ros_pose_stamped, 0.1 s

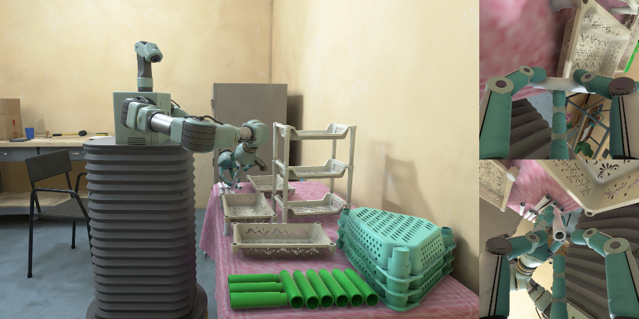R 421 -100 178, -24 67 -70, -93 -36 -2, 35, tips 0 -26 146, 22 13 146, -22 13 146. L 393 -11 99, 23 -63 -74, 69 -44 58, 31, tips 0 29 147, 27 -12 147, -10 -6 145. Base. Camera 410 -1449 459, 1 98 -17, 100 -1 1
right_pose: {position: {x: 0.4210, y: -0.1005, z: 0.1783}, orientation: {x: -0.763, y: 0.520, z: 0.312, w: 0.224}}
right_gripper: {position: 0.0354}
right_thumb: {thumb_x: 0.0000, thumb_y: -0.0255, thumb_z: 0.1461}
right_index: {index_x: 0.0223, index_y: 0.0129, index_z: 0.1463}
right_middle: {middle_x: -0.0224, middle_y: 0.0127, middle_z: 0.1464}
left_pose: {position: {x: 0.3934, y: -0.0109, z: 0.0987}, orientation: {x: 0.847, y: 0.392, z: -0.031, w: 0.357}}
left_gripper: {position: 0.0311}
left_thumb: {thumb_x: 0.0000, thumb_y: 0.0292, thumb_z: 0.1467}
left_index: {index_x: 0.0269, index_y: -0.0122, index_z: 0.1472}
left_middle: {middle_x: -0.0103, middle_y: -0.0060, middle_z: 0.1451}
base: {forward: 0.0000, left: 0.0000, turn_left: 0.000}

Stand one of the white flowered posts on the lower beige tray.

right_pose: {position: {x: 0.4210, y: -0.1007, z: 0.1781}, orientation: {x: -0.763, y: 0.520, z: 0.312, w: 0.224}}
right_gripper: {position: 0.0357}
right_index: {index_x: 0.0222, index_y: 0.0129, index_z: 0.1462}
right_middle: {middle_x: -0.0229, middle_y: 0.0126, middle_z: 0.1471}
left_pose: {position: {x: 0.3926, y: -0.0165, z: 0.1011}, orientation: {x: 0.841, y: 0.391, z: -0.035, w: 0.372}}
left_gripper: {position: 0.0165}
left_thumb: {thumb_x: 0.0000, thumb_y: 0.0279, thumb_z: 0.1467}
left_index: {index_x: 0.0233, index_y: -0.0146, index_z: 0.1469}
left_middle: {middle_x: -0.0003, middle_y: 0.0000, middle_z: 0.1398}
base: {forward: 0.0000, left: -0.0001, turn_left: 0.000}
